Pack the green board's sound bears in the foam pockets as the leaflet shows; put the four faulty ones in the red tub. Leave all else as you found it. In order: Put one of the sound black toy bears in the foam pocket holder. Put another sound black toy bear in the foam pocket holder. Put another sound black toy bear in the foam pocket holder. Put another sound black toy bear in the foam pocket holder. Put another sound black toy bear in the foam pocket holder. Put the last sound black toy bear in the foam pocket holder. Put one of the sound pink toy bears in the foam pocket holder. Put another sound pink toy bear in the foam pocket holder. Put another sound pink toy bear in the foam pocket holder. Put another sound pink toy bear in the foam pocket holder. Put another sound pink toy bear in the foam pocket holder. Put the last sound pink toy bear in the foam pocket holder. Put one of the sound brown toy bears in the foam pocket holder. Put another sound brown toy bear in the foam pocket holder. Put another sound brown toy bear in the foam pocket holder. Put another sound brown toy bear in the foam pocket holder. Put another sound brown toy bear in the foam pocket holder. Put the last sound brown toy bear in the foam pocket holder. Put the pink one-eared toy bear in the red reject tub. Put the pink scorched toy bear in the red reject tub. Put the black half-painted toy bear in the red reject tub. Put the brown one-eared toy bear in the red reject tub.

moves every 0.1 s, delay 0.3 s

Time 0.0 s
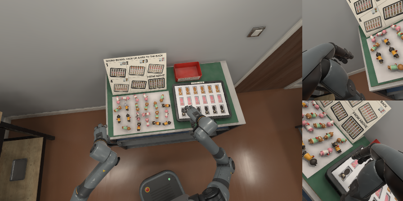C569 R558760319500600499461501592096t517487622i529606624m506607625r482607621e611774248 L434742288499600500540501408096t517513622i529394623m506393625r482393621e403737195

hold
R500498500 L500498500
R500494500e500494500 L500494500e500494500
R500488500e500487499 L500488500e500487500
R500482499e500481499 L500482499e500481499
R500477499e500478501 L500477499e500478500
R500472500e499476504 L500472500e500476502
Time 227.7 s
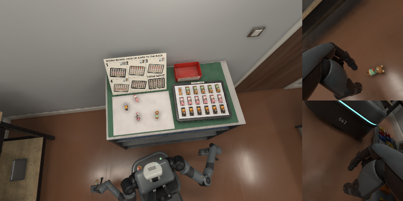C569 R634979276500600500400500494016t517524623i526569625m506544575r487540567e610896217 L354987196500600500599500517017t517476623i526431625m506456575r487460567e458921161

L479535488499502500500
L482530490500502500500
L488520493
L493509496500501501500
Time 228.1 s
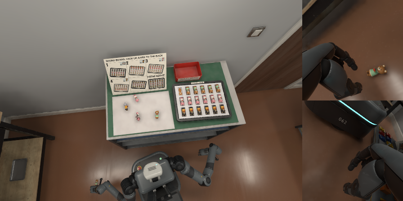C569 R634979276500600500400500494016t517524623i526569625m506544575r487540567e610896217 L348997193500600500599500516017t517476623i526431625m506456575r487460567e451923163

hold
L500500500
hold
hold
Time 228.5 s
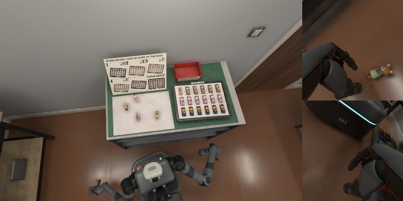C569 R634979276500600500400500494016t517524623i526569625m506544575r487540567e610896217 L344999190500600500599500514017t517476623i526431625m506456575r487460567e448925165

hold
L497505510
L495511519
L495515521
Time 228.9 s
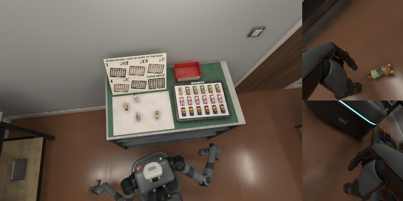C569 R634979276500600500400500494016t517524623i526569625m506544575r487540567e610896217 L344999190500600500599500514017t517476623i526431625m506456575r487460567e448925165

L496516516500499500500
L497518509e492507512
L499519503t500497500i500504500
L500516500t500495500i500506500
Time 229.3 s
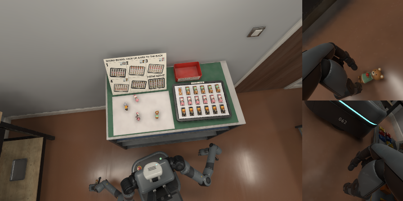C569 R634979276500600500400500494016t517524623i526569625m506544575r487540567e610896217 L342999198500600500599500514017t517476623i526431625m506456575r487460567e445929172

L500511501i500506500
L500505500t500496500i500506500
L500502500t500497500i500506500
Lt500499500i500503499m500500499r500500499
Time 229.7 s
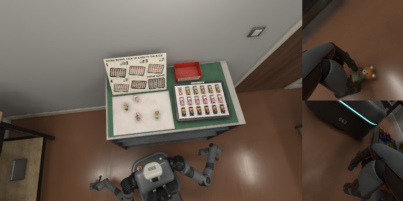C569 R634979276500600500400500494016t517524623i526569625m506544575r487540567e610896217 L341999199500600500599500514010t517473623i525436625m506456575r487460567e443931175

Lt500495498i499507497m500500498r500500498
L501499500t501490497i499510496m500500497r500500497
L501492500m500500497r500500497
L501481501t502490498m500500497r500500497
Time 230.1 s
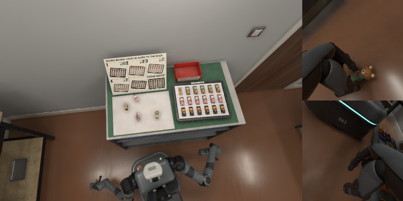C569 R634979276500600500400500494016t517524623i526569625m506544575r487540567e610896217 L341999199500600500599500514009t517472624i525438625m506456574r487460566e443931175

L502465501m500500497r500500497
L503452501m500500497r500500497
L503449502m500500497r500500497
L503453502e503486481
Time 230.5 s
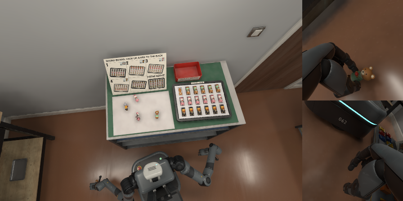C569 R634979276500600500400500494016t517524623i526569625m506544575r487540567e610896217 L342999199500600500599500514007t516471623i525439625m506456570r487460562e446929171

L502465502m500500497r500499497
L502478501
L501490500m500500497
Lr500499499
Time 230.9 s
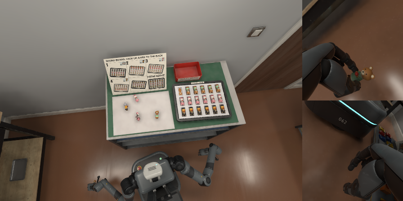C569 R634979276500600500400500494016t517524623i526569625m506544575r487540567e610896217 L344989200500600500599500515007t516471623i525439625m506456567r487459559e448924164

hold
hold
R500499500 L500499500
R500497500e500497500 L500497500e499496499
R500493500e500493500 L500493500e499493499
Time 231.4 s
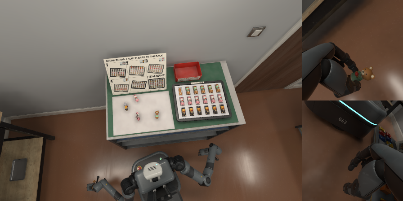C569 R634979276500600500400500494016t517524623i526569625m506544575r487540567e610896217 L344987200500600500599500514007t516471623i525439625m506456564r487458557e448923163

R500490500e500489501 L500490500e499489500
R500487500e500486501 L500487500e500486501
R500483500e500483501 L500483500e500483501
R500480500e500480500 L500480500e500481500
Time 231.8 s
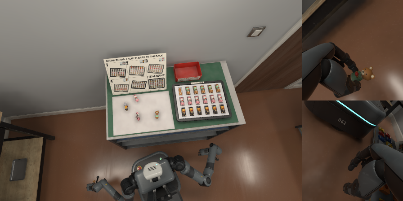C569 R634976276500600500400500494016t517524623i526569625m506544575r487540567e610893217 L344984200500600500599500514007t516471623i525439625m506456564r487458557e448920163

R500477500e500478499 L500477500e499479499
R500474500e500477499 L500474500e499478498
R500475500e500478499 L500475500e500478499
R500478500e500479500 L500477500e500479500
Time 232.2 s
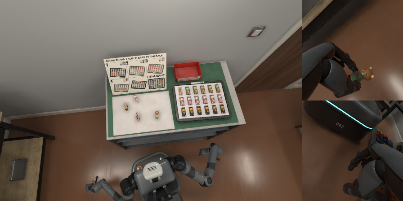C569 R634968276500600500400500494016t517524623i526569625m506544575r487540567e610885217 L344975200500600500599500514007t516471623i525439625m506456564r487458557e448912162

R500479500e500479500 L500479500e500479500
R500480500e500479501 L500480500e499479500
R500479500e500479501 L500480500t503490498m500499499r500499499e500479500
R500479500e500479500 L500479500e500479500
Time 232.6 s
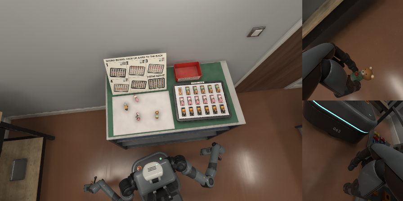C569 R634957276500600500400500494016t517524623i526569625m506544575r487540567e610875217 L344965200500600500599500514007t516471623i525439625m506456564r487458557e448903162

R500480500e500480500 L500480500e500480500
R500481500e500481501 L500481499e500480500
R500479500e500480500 L500479500e500479500
R500479500e500479500 L500479500e500479500
